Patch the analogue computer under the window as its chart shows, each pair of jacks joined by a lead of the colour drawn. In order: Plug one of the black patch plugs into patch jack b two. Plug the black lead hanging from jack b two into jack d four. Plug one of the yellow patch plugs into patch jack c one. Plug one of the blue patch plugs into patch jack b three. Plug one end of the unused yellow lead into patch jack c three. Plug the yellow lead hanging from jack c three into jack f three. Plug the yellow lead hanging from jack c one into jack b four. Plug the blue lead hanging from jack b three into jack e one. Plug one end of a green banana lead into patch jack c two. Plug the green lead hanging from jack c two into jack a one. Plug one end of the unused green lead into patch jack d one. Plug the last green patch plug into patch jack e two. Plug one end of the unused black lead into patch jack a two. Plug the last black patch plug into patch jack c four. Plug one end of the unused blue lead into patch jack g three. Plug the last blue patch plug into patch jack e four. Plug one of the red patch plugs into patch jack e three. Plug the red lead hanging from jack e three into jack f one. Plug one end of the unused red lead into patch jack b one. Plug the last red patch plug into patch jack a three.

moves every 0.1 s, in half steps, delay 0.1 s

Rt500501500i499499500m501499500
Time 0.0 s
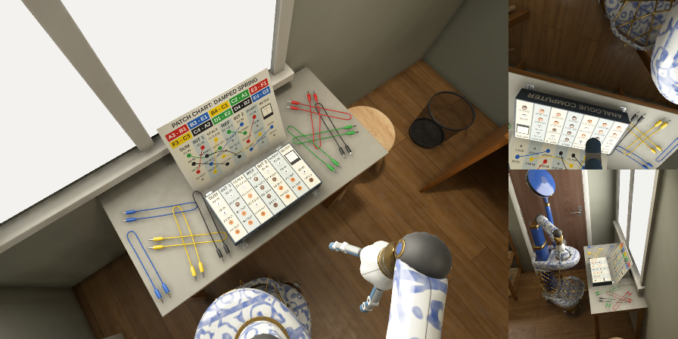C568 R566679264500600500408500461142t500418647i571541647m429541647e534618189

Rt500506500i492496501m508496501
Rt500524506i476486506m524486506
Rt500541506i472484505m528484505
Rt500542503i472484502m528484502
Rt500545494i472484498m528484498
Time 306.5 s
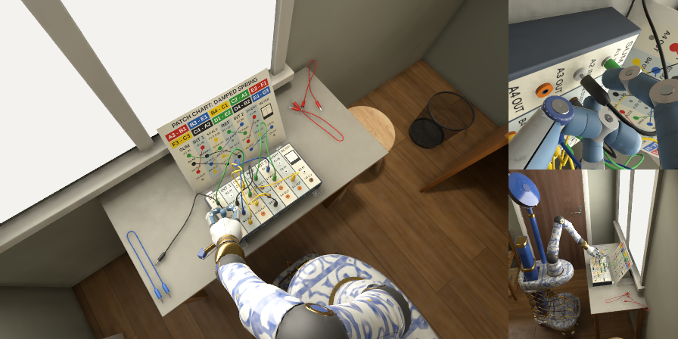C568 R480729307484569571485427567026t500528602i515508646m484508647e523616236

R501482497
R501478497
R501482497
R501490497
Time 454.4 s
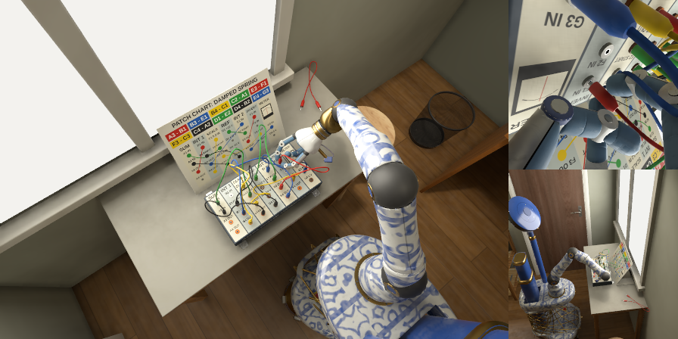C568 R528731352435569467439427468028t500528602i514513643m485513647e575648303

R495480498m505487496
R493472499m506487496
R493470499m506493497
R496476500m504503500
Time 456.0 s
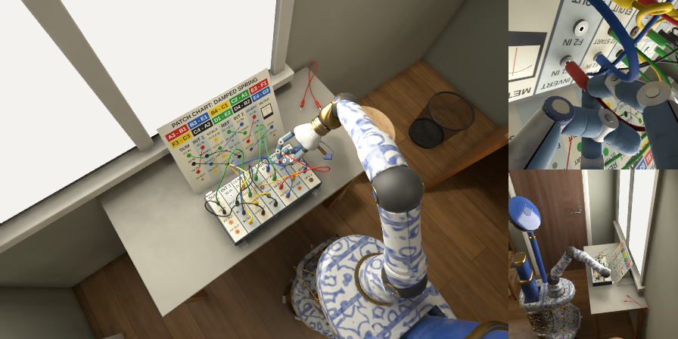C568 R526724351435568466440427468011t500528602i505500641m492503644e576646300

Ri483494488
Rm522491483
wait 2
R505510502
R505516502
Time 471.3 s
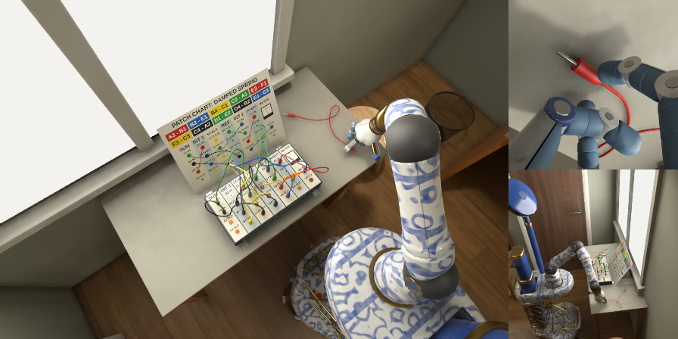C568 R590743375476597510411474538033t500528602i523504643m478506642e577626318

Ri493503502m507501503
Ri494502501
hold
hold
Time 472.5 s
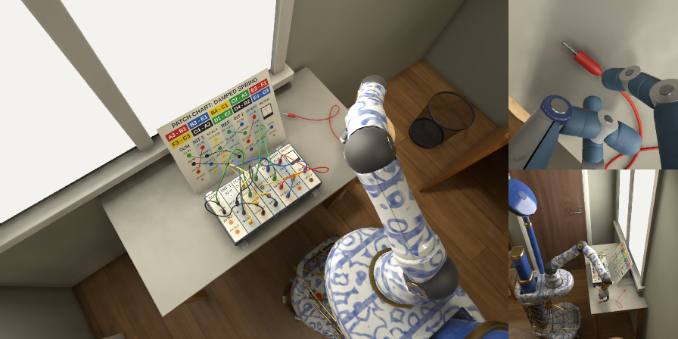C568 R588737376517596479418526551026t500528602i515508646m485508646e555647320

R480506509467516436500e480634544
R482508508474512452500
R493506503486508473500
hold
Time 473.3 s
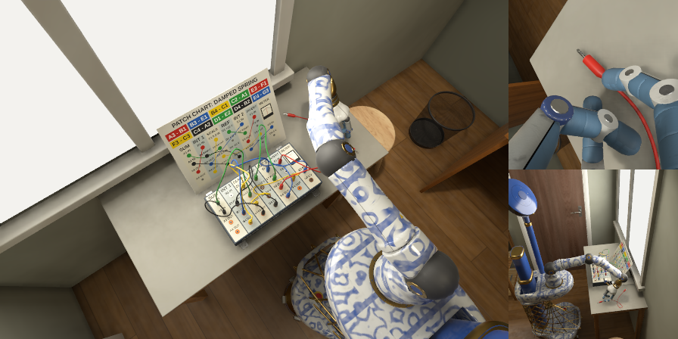C568 R585738377552573455445568548026t500528602i515508646m485508646e554670327

Re511480506
Re525466513
Re531464515
Re533468516
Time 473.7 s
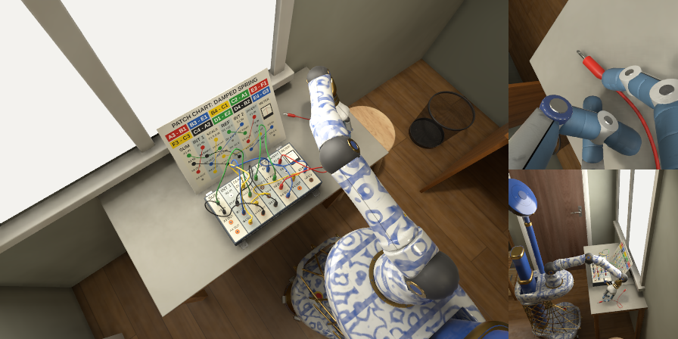C568 R586738377552573455445569548026t500528602i515508646m485508646e558665329

Re537468514
Re540472517
Re540478517
Re543482518
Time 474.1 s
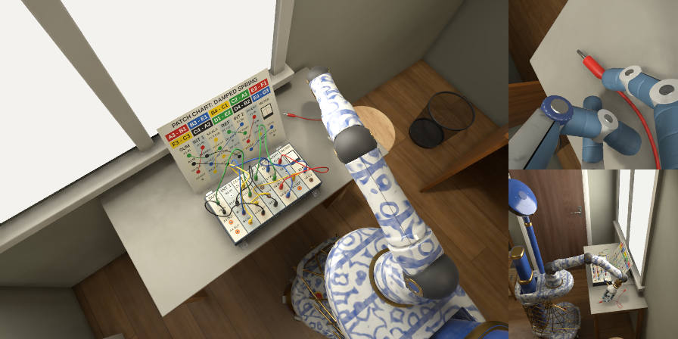C568 R585738377552573455445569548026t500528602i515508646m485508646e567659333

Re540486517
R501498502e538492516
Re524496509
hold
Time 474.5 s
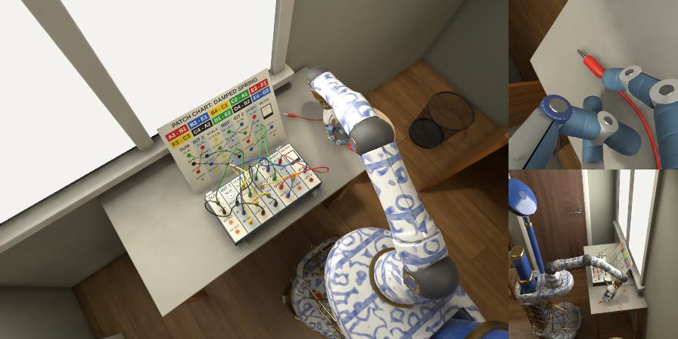C568 R585738377551573455445568548026t500528602i515508646m485508646e574656335

hold
R511506486
R522514475
R521522478500498500500
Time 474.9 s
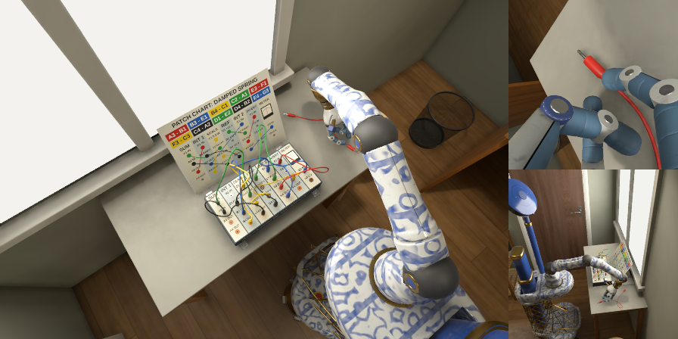C568 R587739375551573455445568548026t500528602i515508646m485508646e575654334

R517530484
R508534490
R505534496
R501526497i500504502m500504502
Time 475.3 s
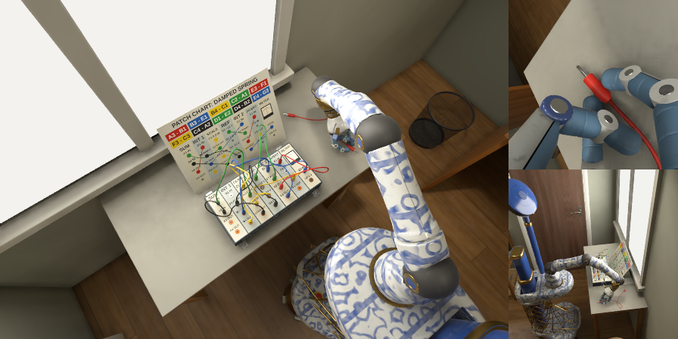C568 R590744372552573455445569548024t500528602i515506645m485506645e575654335

Ri502512505m499512505
Ri503521506m500521506
Ri504527506m499526506
Ri487513501m514513500
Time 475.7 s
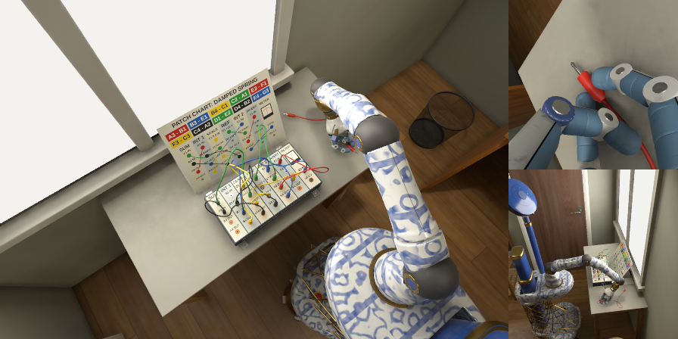C568 R590745372552573456445568548020t500528602i513500644m487500644e575655335

Ri474503490m527503489
hold
hold
hold
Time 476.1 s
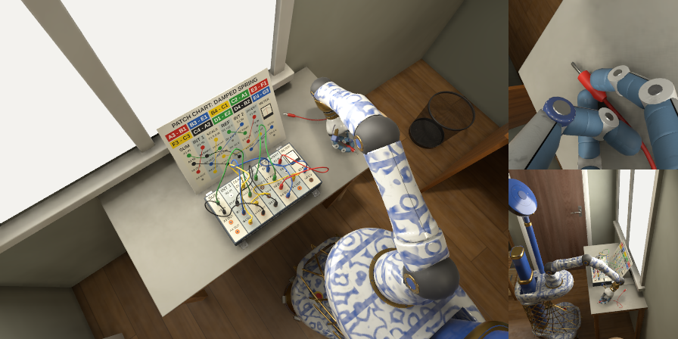C568 R589745372552573456445568548016t500528602i511499644m490499644e575655335

Ri476506490
hold
hold
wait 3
R505496496
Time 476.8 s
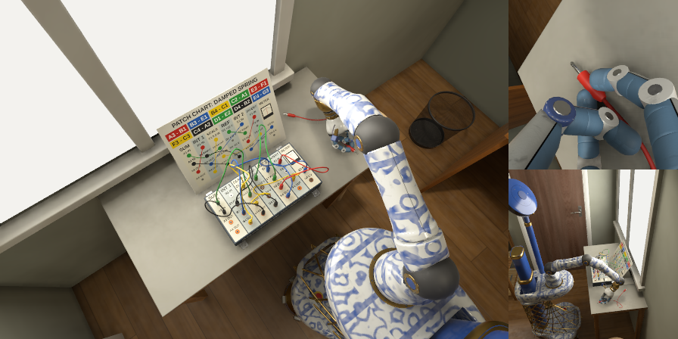C568 R589745372552573456445568548016t500528602i511499644m490499644e575655335

R505472498
R499440503501500502500
R492416510503500501500
R488408517505500502500i476497487
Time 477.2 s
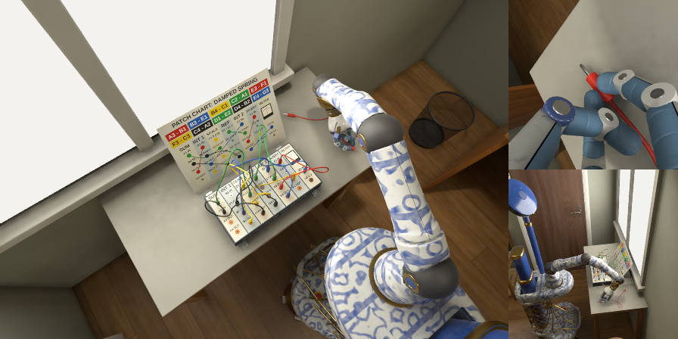C568 R590739372551573456444568548018t500528602i510507647m491506646e576650333

R485408520511502504500m523498487
R481406522517504508500
R480406524522506510500
R480408524527506512500i476496486
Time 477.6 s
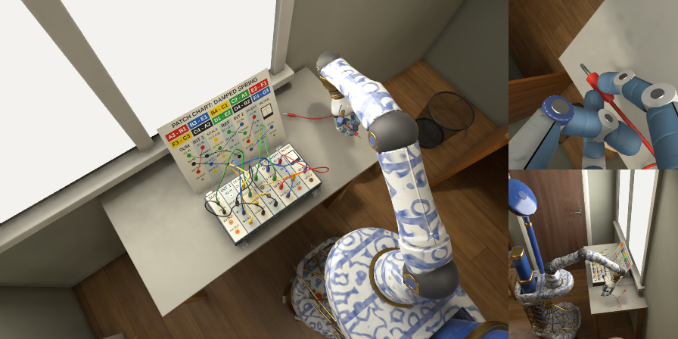C568 R586718377548579461442561554018t500528602i510507647m491506646e577639328

R481408522531506515500
R482408519532508517500
R484408518532508517500
R484408514532508517500
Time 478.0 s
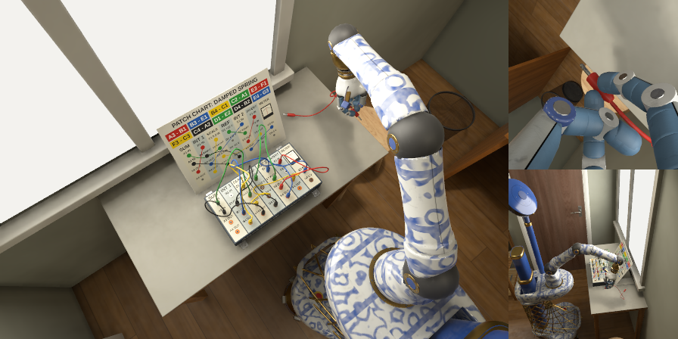C568 R582698382537590478440541569018t500528602i510507647m491506646e581626319

R486406508530508517500
R489406505531510519500
R490406502531510519500
R490404498529508520500
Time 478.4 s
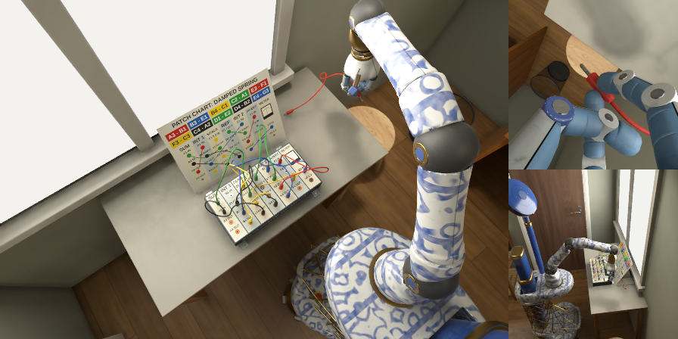C568 R578677385523597499441515580018t500528602i510507647m491506646e586615308

R492404497529508520500
R495406494530508522500
R497408488528510523500
R503408481528510523500
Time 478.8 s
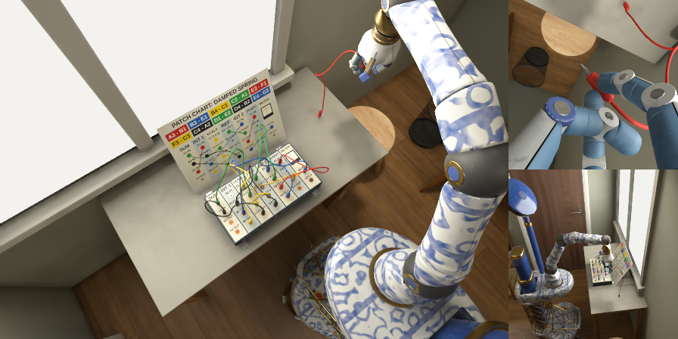C568 R576654385506597522448484584018t500528602i510507647m491506646e594605291

R506410475528508523500
R513412466528508523500
R519414459526508523500
R522416455524508524500
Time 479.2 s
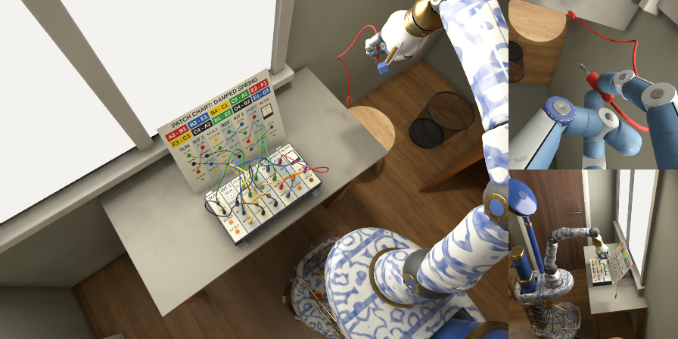C568 R577636380493591540457461581018t500528602i510507647m491506646e599600279

R523420453523506522500
R523424453519504518500
R522428455515504515500
R518442466509504511500
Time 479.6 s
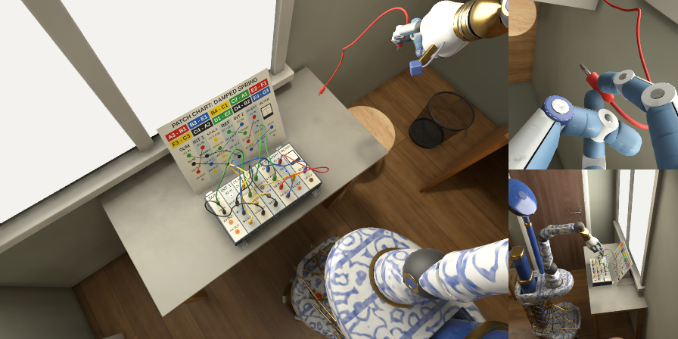C568 R581618370481581556469441575018t500528602i510507647m491506646e607598261

R512460477505502506500
R506480489
hold
hold
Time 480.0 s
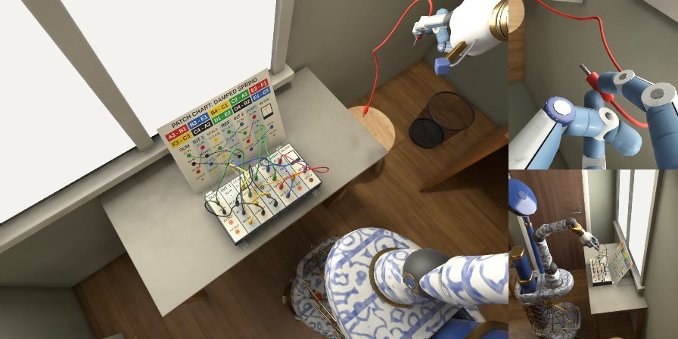C568 R584608364477577560474436572018t500528602i510507647m491506646e609598256

hold
hold
hold
hold
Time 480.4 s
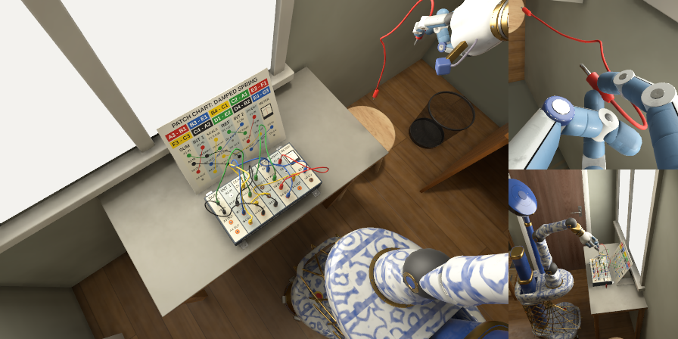C568 R584608364477577560474436572018t500528602i510507647m491506646e609598256

hold
hold
hold
hold
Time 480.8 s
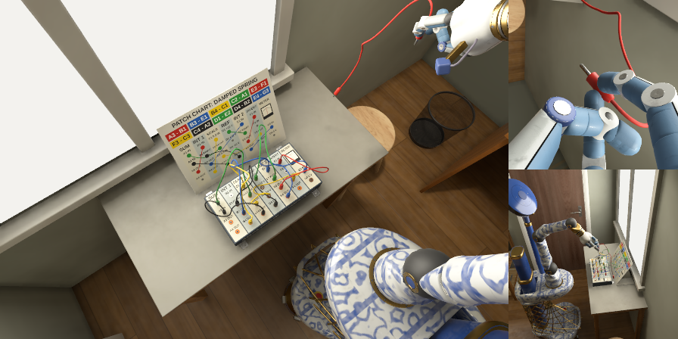C568 R584608365477577560474436572018t500528602i510507647m491506646e609598256

hold
hold
hold
hold
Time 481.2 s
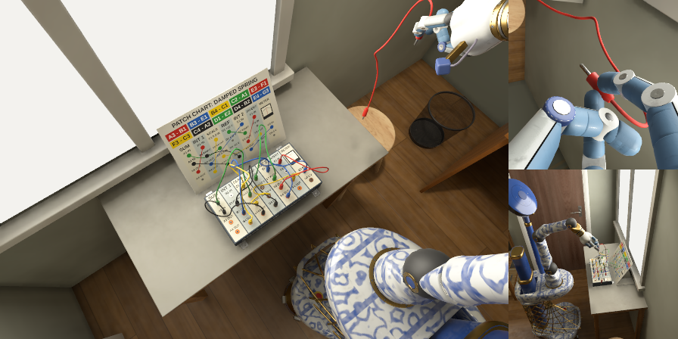C568 R584608365477577560474436572018t500528602i510507647m491506646e609598256

hold
hold
hold
hold
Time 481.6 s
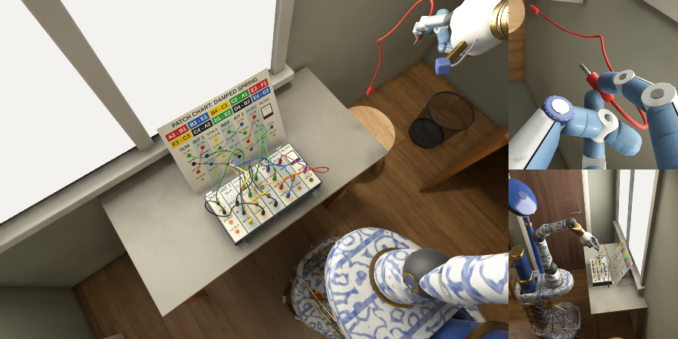C568 R584608365477577560474436572018t500528602i510507647m491506646e609598256

hold
hold
hold
hold
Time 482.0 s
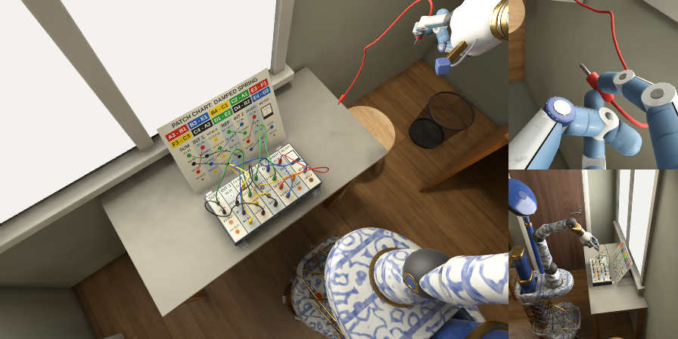C568 R584608365477577560474436572018t500528602i510507647m491506646e609598256

hold
hold
hold
hold
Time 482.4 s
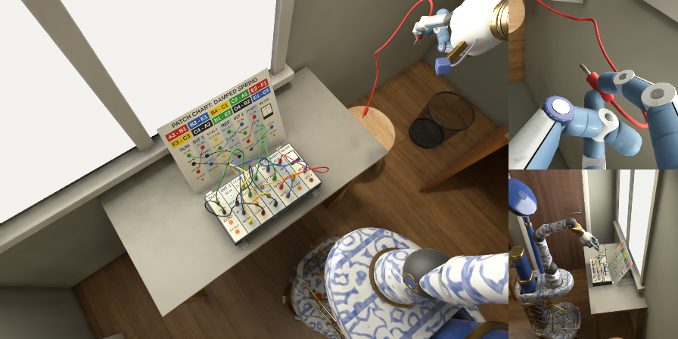C568 R584608365477577560474436572018t500528602i510507647m491506646e609598256

hold
hold
hold
hold
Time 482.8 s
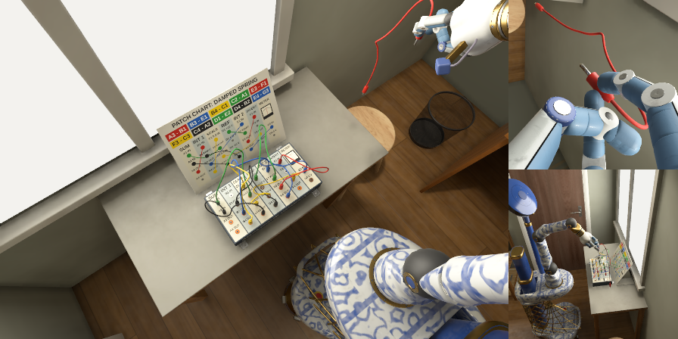C568 R584608365477577560474436572018t500528602i510507647m491506646e609598256

hold
hold
hold
hold
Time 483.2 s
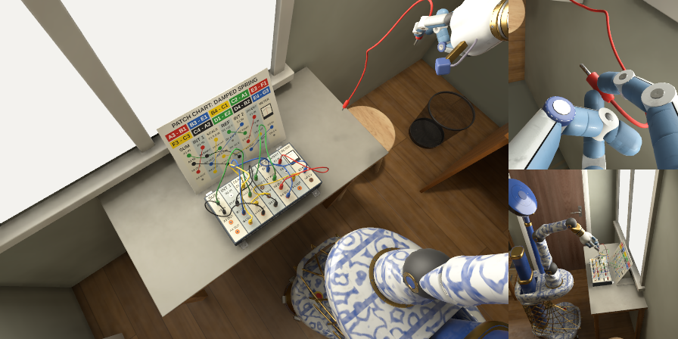C568 R584608365477577560474436572018t500528602i510507647m491506646e609598256

hold
hold
hold
hold
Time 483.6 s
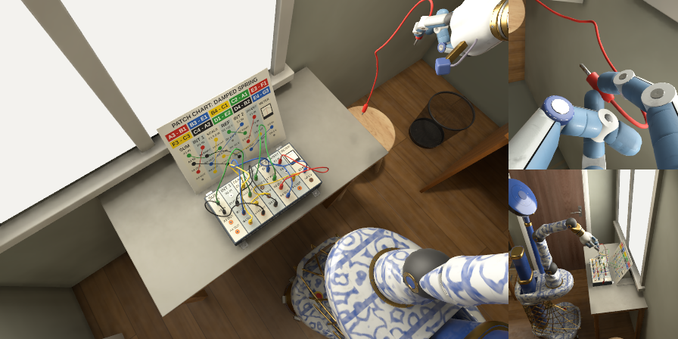C568 R584608365477577560474436572018t500528602i510507647m491506646e609598256

hold
B500502500
B499506500
B497512500
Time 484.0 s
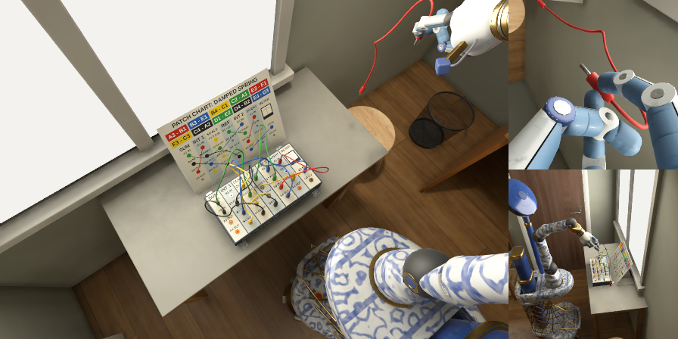C568 R584608364477577560474436572018t500528602i510507647m491506646e609598256

B496518500
B496523500
B495528500
B494533500
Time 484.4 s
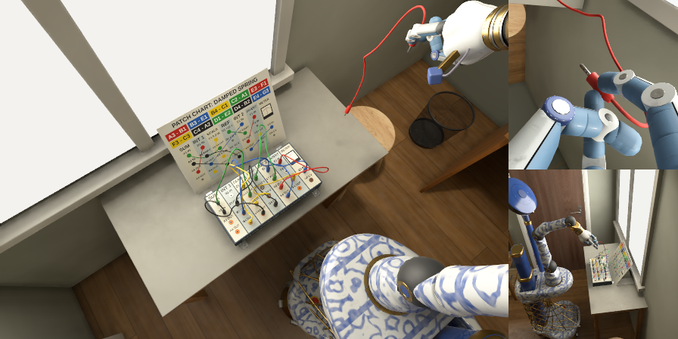C568 R579608359477577560474436572018t500528602i510507647m491506646e604598250

B493537500
B492540500
B492543500
B492545500
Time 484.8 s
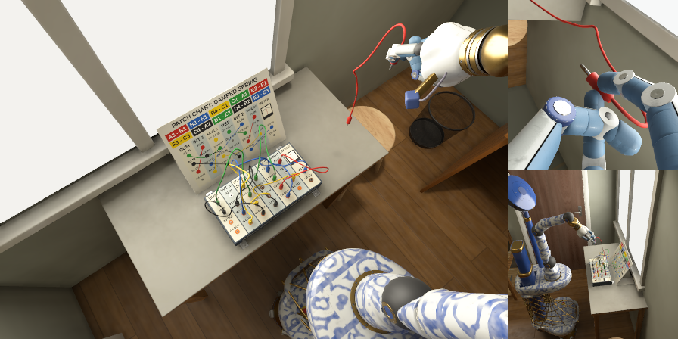C568 R566608346477577560474436572018t500528602i510507647m491506646e589598235

B491547500
B491547500
B491547500
B491547500
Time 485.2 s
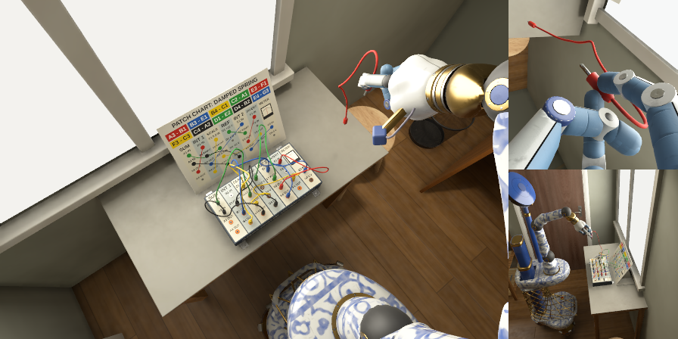C568 R553608332477577560474436572018t500528602i510507647m491506646e578598224

B491546500
B492544500
B493541499
B493537499
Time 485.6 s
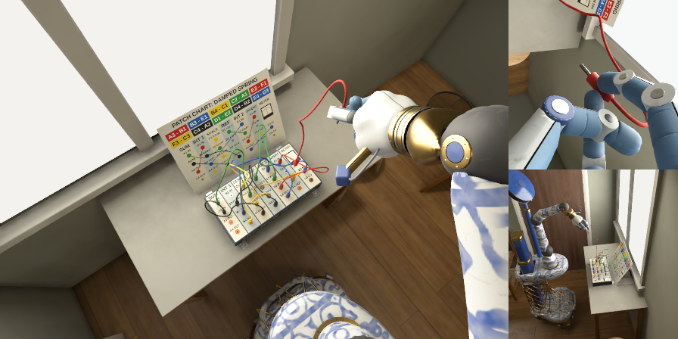C568 R539608317477577560474436572018t500528602i510507647m491506646e564598209

B493533500
B494530500
B496524500
B497519500
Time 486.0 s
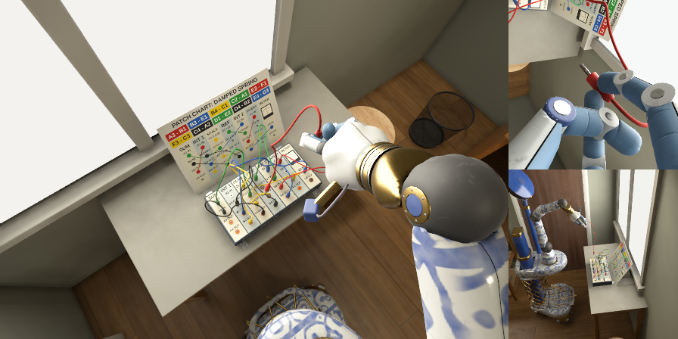C568 R528608306478577560474436572018t500528602i510507647m491506646e553598198

B497514500
B498508500
hold
hold
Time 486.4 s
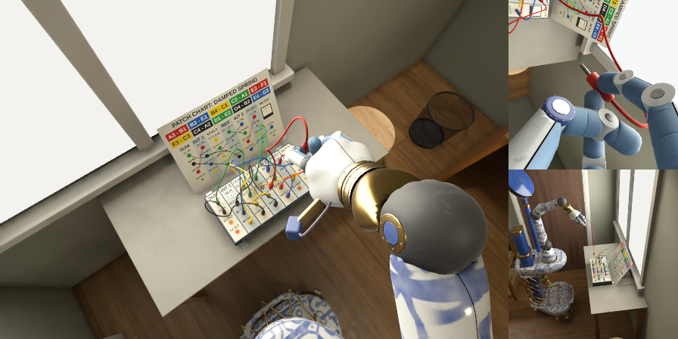C568 R523608301478577560474436572018t500528602i510507647m491506646e548598193

hold
hold
hold
hold
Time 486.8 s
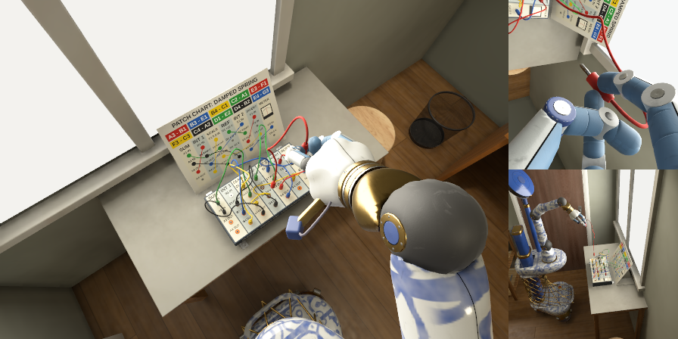C568 R524608302478577560474436572018t500528602i510507647m491506646e548598193

hold
hold
hold
hold
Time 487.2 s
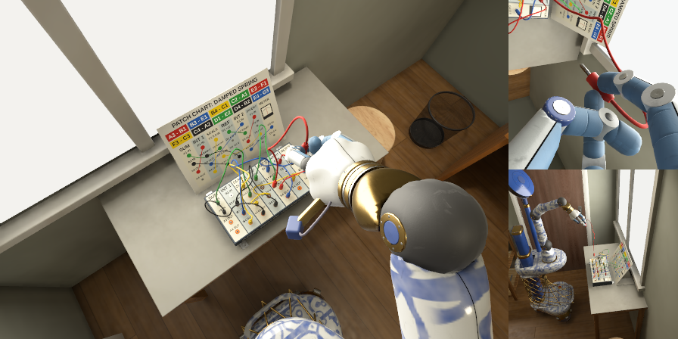C568 R524608302478577560474436572018t500528602i510507647m491506646e548598193

hold
hold
hold
hold
